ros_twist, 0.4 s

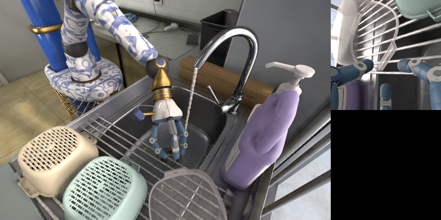R 755 -141 847, 62 -49 -61, -47 39 -79, 41, tips 0 -29 146, 24 14 146, -24 14 146. Base. Camera 870 -339 1234, -43 57 -70, 79 61 2

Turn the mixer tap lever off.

twist: {linear: {x: -0.002, y: 0.002, z: 0.001}, angular: {x: 0.00, y: 0.00, z: 0.00}}
gripper: {position: 0.041}
thumb: {thumb_x: 0.000, thumb_y: 0.000, thumb_z: 0.000}
index: {index_x: 0.000, index_y: 0.000, index_z: 0.000}
middle: {middle_x: 0.000, middle_y: 0.000, middle_z: 0.000}
cmd_vel: {linear: {x: 0.000, y: 0.000}, angular: {z: 0.000}}
